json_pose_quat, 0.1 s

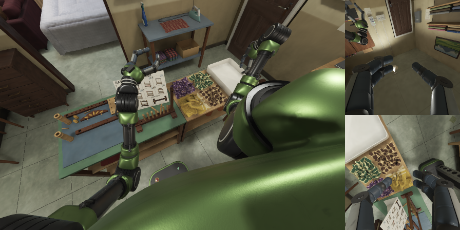R 451 -710 437, -4 2 -100, -93 37 5, 44, tips 0 -31 145, 12 30 147, -12 30 147. L 554 -154 631, 38 -90 23, 86 43 27, 39, tips 0 29 145, 12 -28 146, -12 -27 146. Base. Head -26 61. Camera 93 -31 942, 43 -21 -88, -43 -90 0
{"right": {"position": [0.451, -0.710, 0.437], "rotation": [0.012, 0.563, -0.826, -0.022], "gripper": 0.044, "thumb": [0.000, -0.031, 0.145], "index": [0.012, 0.030, 0.147], "middle": [-0.012, 0.030, 0.147]}, "left": {"position": [0.554, -0.154, 0.631], "rotation": [0.708, 0.411, 0.465, -0.338], "gripper": 0.039, "thumb": [0.000, 0.029, 0.145], "index": [0.012, -0.028, 0.146], "middle": [-0.012, -0.027, 0.146]}, "base": [0.000, 0.000, 0.000], "head": [-0.449, 1.067]}

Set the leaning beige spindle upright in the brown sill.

{"right": {"position": [0.454, -0.707, 0.434], "rotation": [0.019, 0.575, -0.817, -0.021]}, "left": {"position": [0.553, -0.155, 0.631], "gripper": 0.040}, "head": [-0.447, 1.067]}
